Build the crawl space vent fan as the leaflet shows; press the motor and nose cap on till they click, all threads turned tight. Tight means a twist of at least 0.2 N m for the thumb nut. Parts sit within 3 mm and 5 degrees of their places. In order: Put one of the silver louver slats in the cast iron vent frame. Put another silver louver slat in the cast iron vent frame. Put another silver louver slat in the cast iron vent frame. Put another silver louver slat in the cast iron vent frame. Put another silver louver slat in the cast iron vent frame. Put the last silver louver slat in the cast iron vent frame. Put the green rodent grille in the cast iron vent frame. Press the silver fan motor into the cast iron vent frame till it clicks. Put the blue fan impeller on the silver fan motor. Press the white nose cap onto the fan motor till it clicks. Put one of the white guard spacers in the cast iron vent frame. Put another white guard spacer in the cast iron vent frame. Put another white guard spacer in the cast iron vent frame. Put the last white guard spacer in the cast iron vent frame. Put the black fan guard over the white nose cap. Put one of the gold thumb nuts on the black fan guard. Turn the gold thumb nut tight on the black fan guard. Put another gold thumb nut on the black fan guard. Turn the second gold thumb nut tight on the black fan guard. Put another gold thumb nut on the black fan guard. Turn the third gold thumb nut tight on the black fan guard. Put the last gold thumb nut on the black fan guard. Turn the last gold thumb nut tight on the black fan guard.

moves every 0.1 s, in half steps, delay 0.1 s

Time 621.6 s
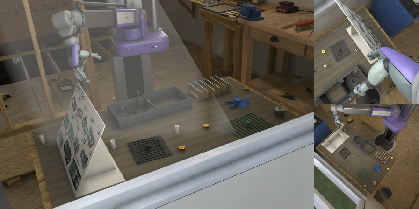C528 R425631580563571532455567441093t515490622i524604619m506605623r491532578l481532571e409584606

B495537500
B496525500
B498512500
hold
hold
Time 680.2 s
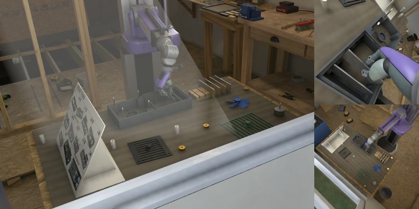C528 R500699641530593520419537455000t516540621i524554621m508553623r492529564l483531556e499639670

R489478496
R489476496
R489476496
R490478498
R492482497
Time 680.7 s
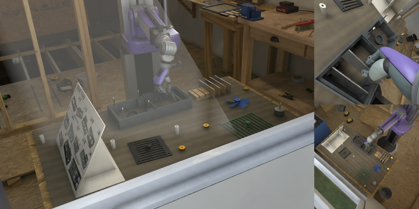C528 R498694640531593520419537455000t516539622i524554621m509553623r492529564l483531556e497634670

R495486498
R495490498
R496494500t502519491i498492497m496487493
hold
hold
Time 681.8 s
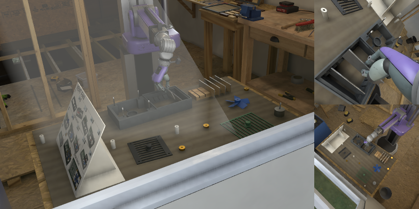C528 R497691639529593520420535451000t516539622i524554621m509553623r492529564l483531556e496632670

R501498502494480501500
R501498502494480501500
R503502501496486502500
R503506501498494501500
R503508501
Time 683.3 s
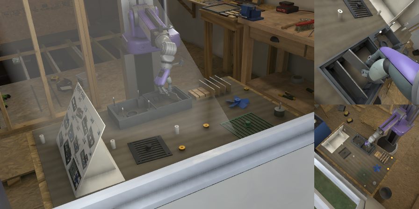C528 R500696641526595516429530436000t516539622i524554621m509553623r492529564l483531556e497637677

R504508503
R504510503
R504510503
R502508504
R498498501
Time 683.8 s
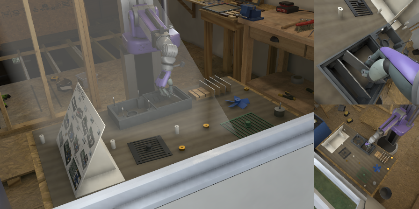C528 R501699641526595516429530437000t516539622i524554621m509552623r492529564l483531556e498639677

hold
hold
hold
Rt503520491
hold
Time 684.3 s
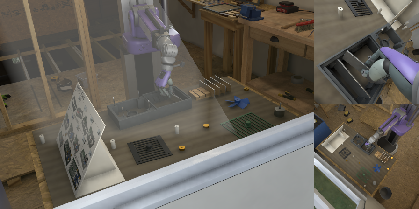C528 R501699641526595516429530437000t516539622i524554621m509552623r492529564l483531556e498639677

R498498501
R496492500
R493486499
R492480497
R489478496
R489476496
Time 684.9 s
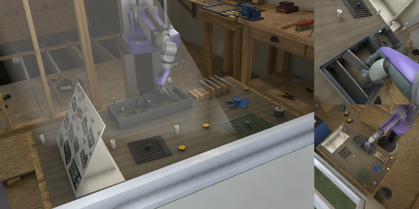C528 R500696641526595516429530437000t517539622i524554621m509552623r492529564l483531556e497637677

R489476496
R489480496
R492484497
R495488498
R496490500
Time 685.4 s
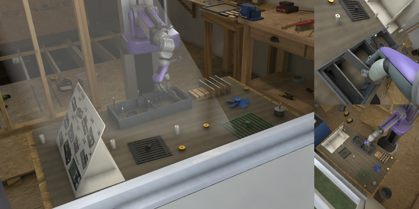C528 R497691639526595516429530437000t517539622i524554621m509552623r492529564l483531556e495633676

hold
hold
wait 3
R498498501502500499500
R500502500509500496500
R503504501513502496500
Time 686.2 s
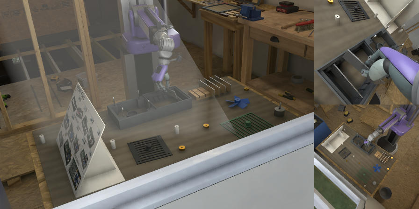C528 R497690640527595517429531437000t517539622i524554621m509552623r492529564l483531556e495632676

R503506501510502497500
R504508503
R503508501
R504508498
R504508500
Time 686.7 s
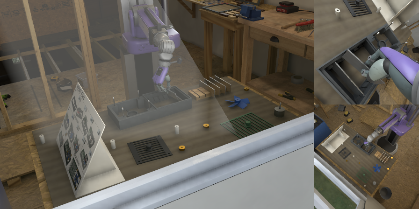C528 R498693640528593523429536440000t517539622i524554621m509552623r492529564l483531556e495633672

R504508503499500498500
R503508505496502497500
R501508506495502498500
R501508506495502498500
R501508506494504496500
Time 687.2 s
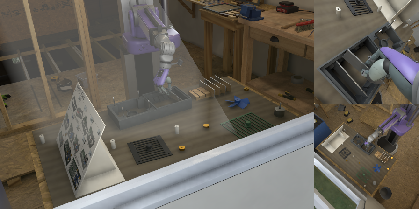C528 R500695640530593520429536440000t517539622i524554621m509552623r492529564l483531556e495636674

R501508506
R502508504
R504508503
R504508503t501520491i498493497
R504508503
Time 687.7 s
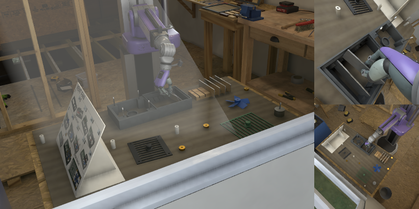C528 R501698641531593517428535440000t517539622i524554621m509552623r492529564l483531556e496638676

R504508503
R504510503
R502510504
R502510504
R498498501
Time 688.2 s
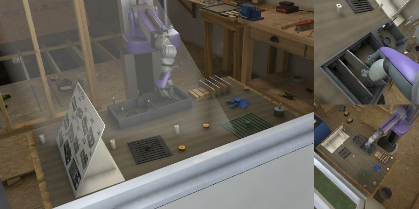C528 R502700641531593517428535440000t517539622i524554621m508552622r492529564l483531556e496640676

hold
hold
hold
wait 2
R496496502
R496494502
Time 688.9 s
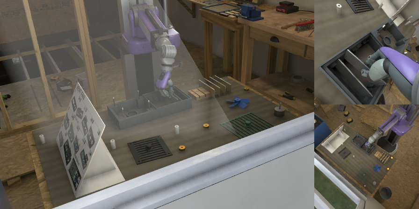C528 R502700641531593517428535440000t517539622i524554621m508552622r492529564l483531556e496640676

R496492500
R496492500
R496492500
R494494501500502500500
R494496501501506502500
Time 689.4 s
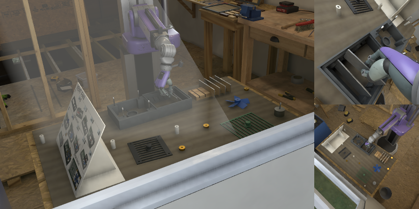C528 R501699641532593517428535440000t517539622i524554621m508552622r492529564l483531556e496639676

R493498499503508501500
R493500499504508503500
R491502500504508503500
R492502502505508502500
R492500502505508502500
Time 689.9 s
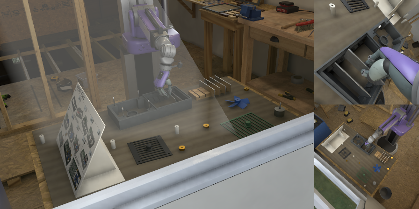C528 R499699641531593517424535446000t517539622i524554621m508552623r492529564l483531556e496639674

R494502501503508501500
R496504502
R500504504
R498498501t499519491
hold
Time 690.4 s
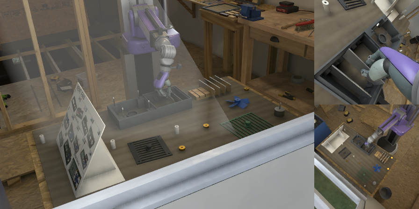C528 R498699641532593518421536451000t517540622i524554621m509552623r492529564l483531556e496639673

hold
hold
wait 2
R496494502
R496488500
R492482497
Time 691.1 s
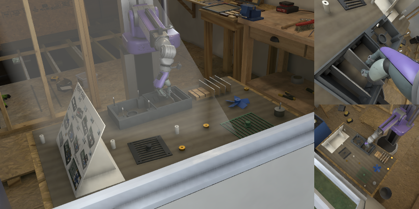C528 R498699641531593518421536451000t517539622i524554621m509552623r492529564l483531556e496639673

R489480496
R488478497
R490478498
R490480498
R492484497
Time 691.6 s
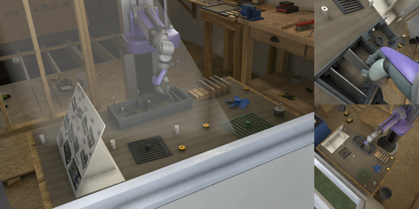C528 R496694640531593518421536451000t516539622i524554621m509552623r492529564l483531556e494635672

R495488498
R496490500
hold
hold
hold
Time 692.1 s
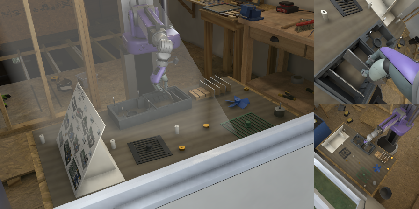C528 R495691639531593518421536451000t516539622i524554621m509552623r492529564l483531556e493633672

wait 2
R500498500497496499500
R502498499495486498500
R503498501494480496500
R503500501494480496500
R503500501494480496500
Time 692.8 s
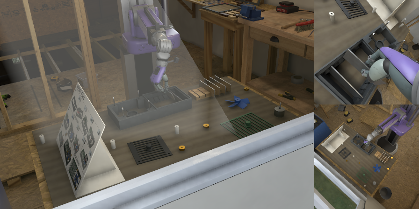C528 R496691639531593518427535441000t516539622i524554621m509552623r492529564l483531556e492633673

R501500502493478495500
R501502502494484496500
R502504504497494499500
R504508503
R504508500
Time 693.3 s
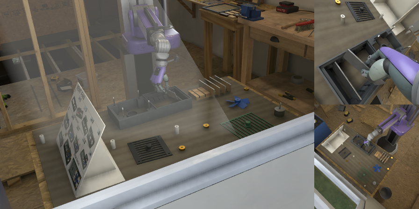C528 R497692639531593518437534431000t516539622i524554621m509552623r492529564l483531556e490634676

R505508497
R504508500499500498500
R502508504497500499500
R501506506495502498500
R501508506495502498500
